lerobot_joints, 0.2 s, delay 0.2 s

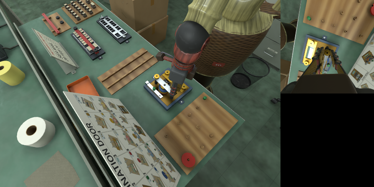R joints 27 13 35 102 0 30 -103, 467 -221 100, 0 0 -100, 97 -26 0, 22. Torso joints 310. Base. Camera 784 -268 635, -44 -15 -88, -24 97 -4
{"j1.pos": 27.1, "j2.pos": 12.9, "j3.pos": 35.3, "j4.pos": 101.9, "j5.pos": 0.4, "j6.pos": 29.8, "j7.pos": -102.5, "grip.pos": 17, "t1.pos": 309.9, "forward.pos": 0.0, "left.pos": 0.0, "turn_left.pos": 0.0}

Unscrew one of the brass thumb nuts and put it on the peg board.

{"j1.pos": 27.0, "j2.pos": 12.8, "j3.pos": 35.5, "j4.pos": 101.9, "j5.pos": 0.1, "j6.pos": 30.0, "j7.pos": -150.4, "grip.pos": 0, "t1.pos": 309.9, "forward.pos": 0.1, "left.pos": -0.1, "turn_left.pos": 0.0}
